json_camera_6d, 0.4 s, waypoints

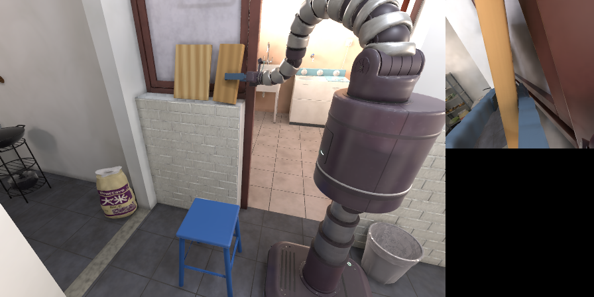R 50 -427 1242, -83 -19 53, 56 -17 81, 47. Camera 1319, -1 -88 -48
{"arm": {"position": [0.050, -0.427, 1.242], "rotation": [0.064, -0.966, -0.249, 0.560, -0.171, 0.810], "gripper": 0.047}}

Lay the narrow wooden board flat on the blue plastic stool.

{"arm": {"position": [0.035, -0.418, 1.217], "rotation": [0.064, -0.964, -0.258, 0.557, -0.180, 0.811], "gripper": 0.035}}
